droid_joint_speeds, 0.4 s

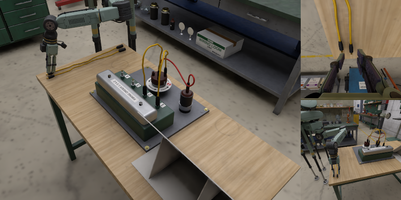R joints -13 105 92 101 -97 -70 -25, 654 -377 68, 12 -25 -96, 90 44 0, 36. Torso joints 619. Base. Camera 1867 -32 864, -73 13 -67, 17 99 1

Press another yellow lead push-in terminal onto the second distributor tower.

[0.03, -0.03, 0.04, -0.02, 0.03, 0.00, -0.05, 0.78, 0.000, 0.000, 0.000, 0.000]
